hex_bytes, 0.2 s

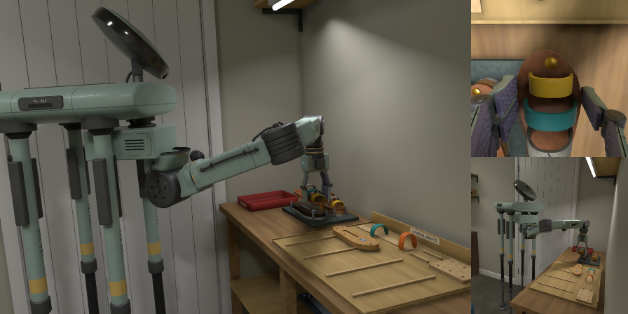R 260 349 1343, 1 100 0, -95 1 -31, 69. Base. Camera 1259, -1 15 99, 100 6 0

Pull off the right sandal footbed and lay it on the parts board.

A228B88697FD7E980195D800800800
